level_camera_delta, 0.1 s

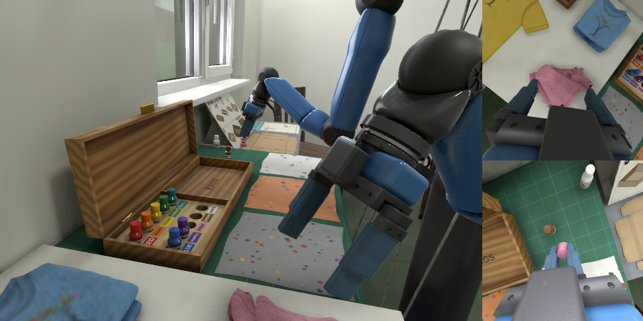R 27 282 1139, -32 94 14, 38 0 92, 19. L 87 196 280, -50 85 -16, -30 0 95, 94. Base. Camera 391, 1 33 95, 100 -4 0

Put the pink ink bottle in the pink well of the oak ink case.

R496461482500499499495 L500500500 B500500500
